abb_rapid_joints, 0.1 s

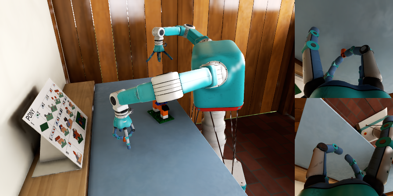R joints 81 88 -59 120 105 -94 -55, 396 -345 199, 1 0 -100, -29 96 -1, 11, tips 0 -13 111, 96 0 108, 0 12 111, -92 0 112. L joints 85 84 -96 105 -84 65 -111, 447 411 36, 0 0 -100, -84 -54 0, 10, tips 0 12 112, 76 0 122, 0 -12 111, -76 0 122. Torso joints 305. Base. Camera 126 1216 651, 21 -88 -43, -98 -21 -5
T_ROB_R: MoveAbsJ [80.9,87.9,-58.6,119.5,105.4,-94.5,-54.9], vmax, fine, tool0;
T_ROB_R: g_MoveTo 11.4;
T_ROB_R: Set_thumb [0.0,-12.5,111.1];
T_ROB_R: Set_index [96.0,0.0,108.4];
T_ROB_R: Set_middle [0.0,12.3,110.7];
T_ROB_R: Set_ring [-91.7,0.0,112.4];
T_ROB_L: MoveAbsJ [84.5,83.8,-95.5,105.1,-84.5,65.4,-110.8], vmax, fine, tool0;
T_ROB_L: g_MoveTo 10.2;
T_ROB_L: Set_thumb [0.0,11.5,111.6];
T_ROB_L: Set_index [76.5,0.0,121.6];
T_ROB_L: Set_middle [0.0,-12.1,111.3];
T_ROB_L: Set_ring [-76.2,0.0,121.9];
Set_torso [305.0];
Set_base [0.0,0.0,0.0];

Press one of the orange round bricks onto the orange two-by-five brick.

T_ROB_R: g_MoveTo 11.7;
T_ROB_R: Set_index [96.3,0.0,108.2];
T_ROB_R: Set_middle [0.0,12.5,110.9];
T_ROB_R: Set_ring [-95.2,0.0,109.1];
T_ROB_L: MoveAbsJ [84.1,83.5,-95.7,105.0,-84.8,64.8,-110.6], vmax, fine, tool0;
T_ROB_L: g_MoveTo 0.0;
T_ROB_L: Set_thumb [0.0,2.7,105.3];
T_ROB_L: Set_index [75.3,0.0,122.3];
T_ROB_L: Set_middle [0.0,0.9,101.6];
T_ROB_L: Set_ring [-75.7,0.0,122.2];
Set_base [0.1,0.0,0.0];
